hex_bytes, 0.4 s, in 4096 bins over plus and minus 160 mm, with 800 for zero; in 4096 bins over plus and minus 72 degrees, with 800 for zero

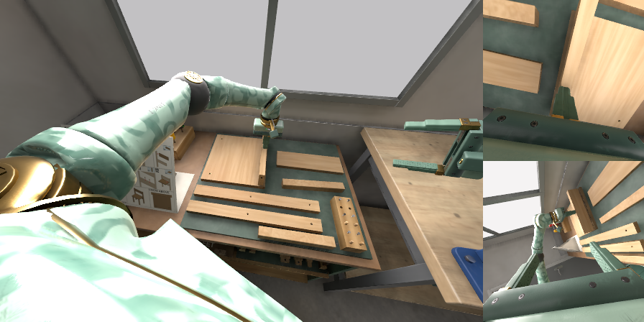R 385 264 273, -78 36 51, 31 93 -20, 98. L 104 488 510, 0 100 0, -99 0 15, 0. Base. Head 33 49. Camera 613, 0 76 65, 100 0 0

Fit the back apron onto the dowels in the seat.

8068028028008008001C980280A6CF7FE7F97E0A2E800800800800800
